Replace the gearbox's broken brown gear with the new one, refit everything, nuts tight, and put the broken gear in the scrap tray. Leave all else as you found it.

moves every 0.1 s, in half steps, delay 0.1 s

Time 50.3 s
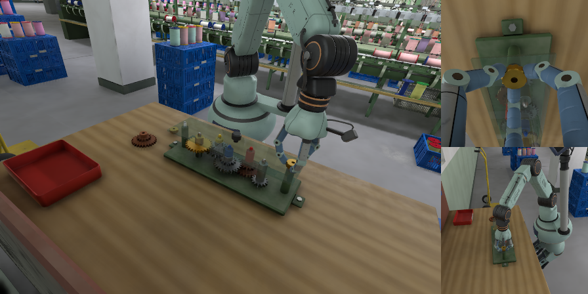C533 R552583365500600500419500441024t500480645i516511646m482510645e528481439

R498498501500390500500
R498498501500392500500
R498498501501388502500
R498498501501386502500
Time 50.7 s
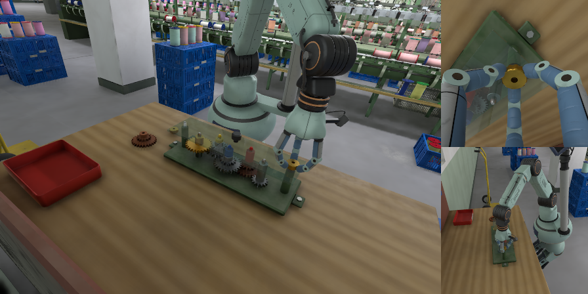C533 R552583365500600500490500401024t500480645i517510646m482510645e528481439

R500498500500390500500
R498498501500390500500
R497498500500390500500
R499498498501388502500
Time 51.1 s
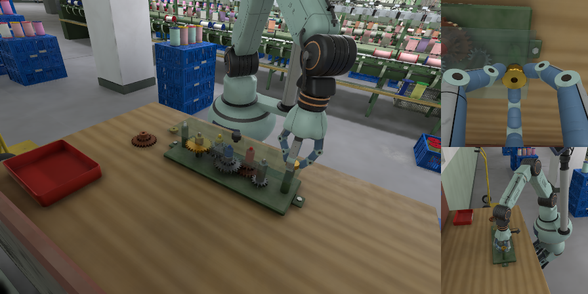C533 R552583365500600500566500425024t500480645i517510646m482510645e528481439

R500498500501388502500i461474462m541479463
R500498500500390500500
R500498500500388500500
R500498500500390500500
